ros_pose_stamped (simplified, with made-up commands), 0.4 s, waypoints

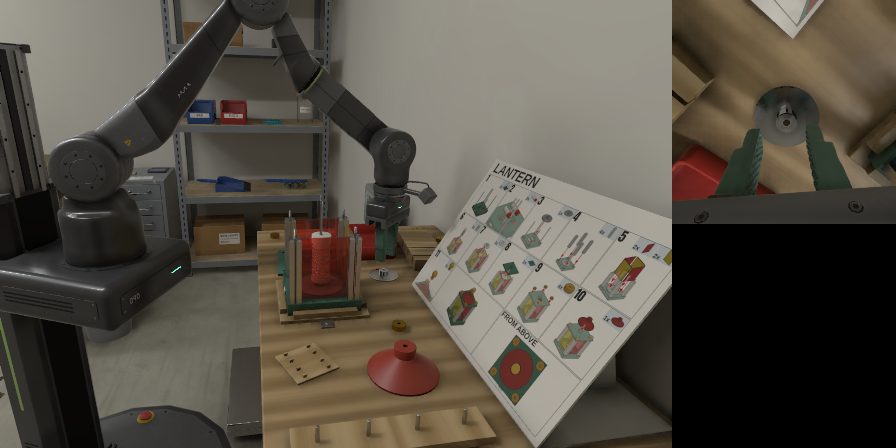R 595 195 53, 0 0 -100, -35 -94 0, 34. Base. Camera 688 -660 406, -22 92 -32, 97 24 3
pose: {position: {x: 0.5949, y: 0.1951, z: 0.0528}, orientation: {x: -0.984, y: 0.178, z: 0.001, w: 0.001}}
gripper: {position: 0.0341}
base: {forward: 0.0000, left: 0.0000, turn_left: 0.000}

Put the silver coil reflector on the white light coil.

pose: {position: {x: 0.5939, y: 0.1927, z: 0.0208}, orientation: {x: -0.985, y: 0.175, z: 0.002, w: -0.003}}
base: {forward: -0.0001, left: 0.0000, turn_left: 0.000}
